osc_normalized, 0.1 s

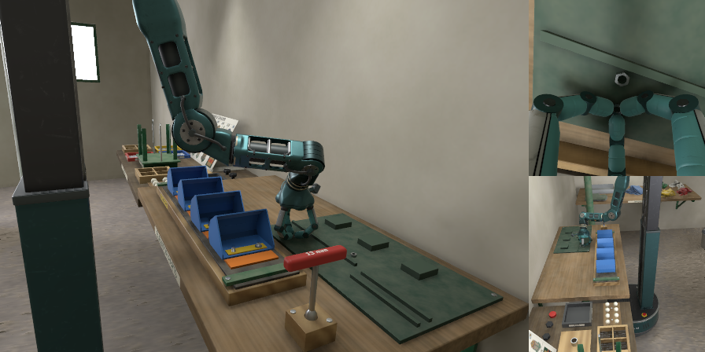R 403 -77 856, 0 0 -100, -21 -98 0, 10, tips 0 -13 136, 12 7 136, -12 7 136. Base. Camera -74 -758 1242, 47 84 -26, 88 -48 4

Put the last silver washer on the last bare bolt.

[0.010, 0.015, 0.039, 0.000, 0.000, 0.007, 1.00, 0.000, 0.000, 0.000, 0.000, 0.000, 0.000, 0.000, 0.000, 0.000, 0.000, 0.000, 0.000]
